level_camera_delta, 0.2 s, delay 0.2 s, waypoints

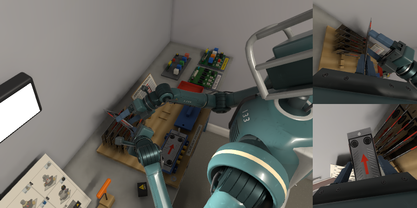R -114 751 649, -76 63 -15, 51 73 46, 76. L -72 741 584, -29 48 83, 48 -68 56, 4. Base. Camera 946, 2 71 71, 100 -2 0

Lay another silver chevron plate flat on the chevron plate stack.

R500500500500500500490 L505494490501500500506 B500499500
